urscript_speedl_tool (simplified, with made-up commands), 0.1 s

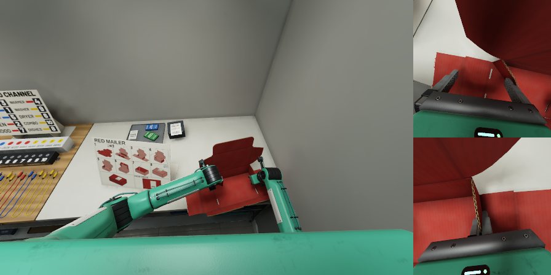R 276 835 393, -12 93 35, 95 1 31, 2. L 11 787 335, -5 97 22, 96 -2 29, 110. Base. Head -2 49. Camera 852, 0 76 65, 100 0 0

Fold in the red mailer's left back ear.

right: speedl(in_tool([0.002, -0.007, -0.002, 0.00, 0.00, 0.00]), a=5)
right: rq_move(255)
left: speedl(in_tool([-0.089, -0.079, -0.089, 0.01, -0.32, -0.51]), a=5)
left: rq_move(7)
set_base([0.000, 0.000, 0.00])
set_head([0.00, 0.00])
